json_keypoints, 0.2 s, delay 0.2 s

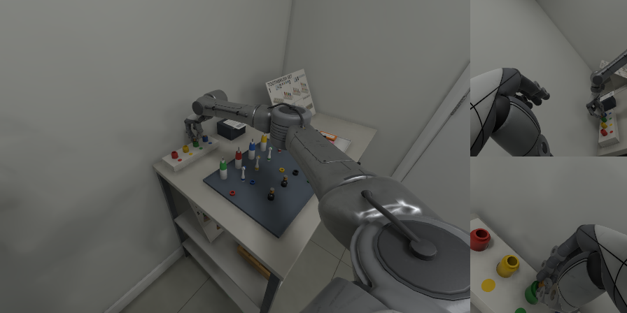R 873 -290 77, 5 3 -100, 88 47 6, 5, tips 17 38 134, 26 60 135, 7 59 135, -12 46 60. L 561 226 369, 42 -51 -75, -44 61 -66, 104, tips 9 10 133, 25 -112 135, 6 -113 135, -11 -113 131. Base. Head -32 37. Camera 130 -46 547, 67 -42 -61, -53 -85 0
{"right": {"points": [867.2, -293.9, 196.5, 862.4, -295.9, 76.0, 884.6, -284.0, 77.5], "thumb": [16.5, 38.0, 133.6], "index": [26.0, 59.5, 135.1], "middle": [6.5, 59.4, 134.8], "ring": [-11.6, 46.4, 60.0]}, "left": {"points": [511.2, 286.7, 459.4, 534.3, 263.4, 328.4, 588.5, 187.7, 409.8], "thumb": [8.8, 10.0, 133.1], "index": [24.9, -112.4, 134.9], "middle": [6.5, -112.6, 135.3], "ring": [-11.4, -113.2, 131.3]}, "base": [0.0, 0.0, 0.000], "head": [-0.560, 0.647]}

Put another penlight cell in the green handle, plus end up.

{"right": {"points": [866.4, -294.3, 194.7, 864.0, -295.2, 74.4, 881.6, -285.8, 75.6], "thumb": [13.5, 47.0, 130.6], "index": [24.2, 53.6, 132.7], "middle": [6.4, 55.4, 132.8]}, "left": {"points": [511.1, 286.7, 459.5, 534.1, 263.5, 328.5, 588.3, 187.7, 409.9], "thumb": [8.8, 9.9, 133.1], "index": [24.9, -112.5, 134.8]}, "head": [-0.559, 0.647]}
